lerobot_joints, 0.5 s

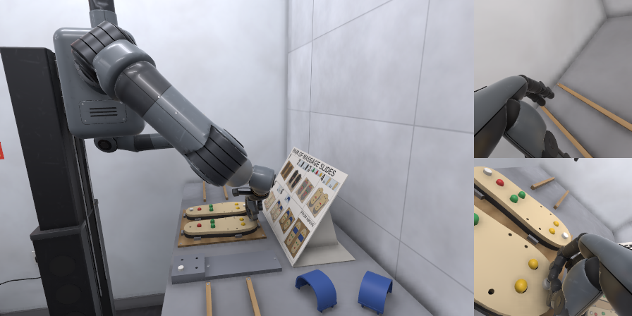R joints 38 34 -76 92 62 -34 -23, 458 30 39, 1 4 -100, 14 99 4, 0, tips 16 41 106, 24 49 108, 6 44 68, -13 40 60. L joints -28 30 -10 128 -13 -86 79, 360 401 158, -1 0 -100, -47 -88 1, 96, tips 16 13 122, 29 -106 123, 6 -107 125, -13 -40 67. Torso joints 816. Base. Camera 174 -812 479, 26 94 -23, 96 -27 -3
{"right_j1.pos": 38.3, "right_j2.pos": 34.4, "right_j3.pos": -75.6, "right_j4.pos": 92.0, "right_j5.pos": 62.4, "right_j6.pos": -33.8, "right_j7.pos": -23.3, "right_grip.pos": 0, "right_thumb_x.pos": 16.0, "right_thumb_y.pos": 40.8, "right_thumb_z.pos": 106.3, "right_index_x.pos": 24.1, "right_index_y.pos": 48.6, "right_index_z.pos": 108.0, "right_middle_x.pos": 5.6, "right_middle_y.pos": 43.9, "right_middle_z.pos": 67.8, "right_ring_x.pos": -13.2, "right_ring_y.pos": 40.2, "right_ring_z.pos": 60.1, "left_j1.pos": -27.8, "left_j2.pos": 29.8, "left_j3.pos": -9.6, "left_j4.pos": 127.5, "left_j5.pos": -13.0, "left_j6.pos": -86.2, "left_j7.pos": 78.6, "left_grip.pos": 100, "left_thumb_x.pos": 16.4, "left_thumb_y.pos": 13.3, "left_thumb_z.pos": 121.6, "left_index_x.pos": 29.1, "left_index_y.pos": -106.4, "left_index_z.pos": 122.8, "left_middle_x.pos": 5.6, "left_middle_y.pos": -106.9, "left_middle_z.pos": 124.5, "left_ring_x.pos": -13.1, "left_ring_y.pos": -40.4, "left_ring_z.pos": 66.6, "t1.pos": 816.5, "forward.pos": 0.0, "left.pos": 0.0, "turn_left.pos": 0.0}

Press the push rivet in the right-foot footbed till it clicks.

{"right_j1.pos": 38.4, "right_j2.pos": 35.5, "right_j3.pos": -75.2, "right_j4.pos": 93.9, "right_j5.pos": 62.3, "right_j6.pos": -34.8, "right_j7.pos": -22.4, "right_grip.pos": 0, "right_thumb_x.pos": 18.0, "right_thumb_y.pos": 44.8, "right_thumb_z.pos": 104.3, "right_index_x.pos": 24.1, "right_index_y.pos": 45.6, "right_index_z.pos": 105.0, "right_middle_x.pos": 5.6, "right_middle_y.pos": 43.9, "right_middle_z.pos": 66.1, "right_ring_x.pos": -13.4, "right_ring_y.pos": 41.0, "right_ring_z.pos": 58.6, "left_j1.pos": -27.9, "left_j2.pos": 29.8, "left_j3.pos": -9.6, "left_j4.pos": 127.6, "left_j5.pos": -13.1, "left_j6.pos": -86.1, "left_j7.pos": 78.6, "left_grip.pos": 100, "left_thumb_x.pos": 16.5, "left_thumb_y.pos": 13.4, "left_thumb_z.pos": 122.0, "left_index_x.pos": 29.7, "left_index_y.pos": -107.2, "left_index_z.pos": 123.1, "left_middle_x.pos": 5.6, "left_middle_y.pos": -107.1, "left_middle_z.pos": 124.5, "left_ring_x.pos": -13.3, "left_ring_y.pos": -40.4, "left_ring_z.pos": 66.7, "t1.pos": 816.7, "forward.pos": 0.0, "left.pos": 0.0, "turn_left.pos": 0.0}
